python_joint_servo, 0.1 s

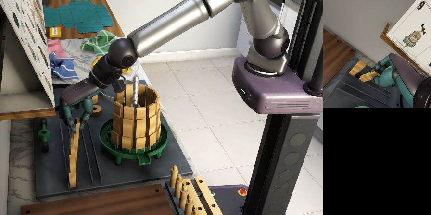R joints -39 49 -24 73 12 19 10, 698 271 173, 9 1 -100, 98 16 10, 3, tips 15 32 124, 26 50 125, 5 50 125, -10 41 58, -20 38 54. Torso joints 752. Base. Camera 630 1134 791, -16 -83 -54, -99 14 7
arm.servo_j([-0.676, 0.858, -0.413, 1.281, 0.212, 0.334, 0.179])
arm.gripper.move(0.003)
arm.move_thumb(0.015, 0.032, 0.124)
arm.move_index(0.026, 0.050, 0.125)
arm.move_middle(0.005, 0.050, 0.125)
arm.move_ring(-0.010, 0.041, 0.058)
arm.move_little(-0.020, 0.038, 0.054)
torso.move(0.752)
base.move(0.000, 0.000, 0.000)

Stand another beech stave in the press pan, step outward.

arm.servo_j([-0.797, 0.832, -0.618, 1.295, 0.223, 0.533, 0.329])
arm.gripper.move(0.001)
arm.move_thumb(0.018, 0.060, 0.113)
arm.move_index(0.021, 0.039, 0.121)
arm.move_middle(0.004, 0.036, 0.118)
arm.move_little(-0.020, 0.038, 0.055)
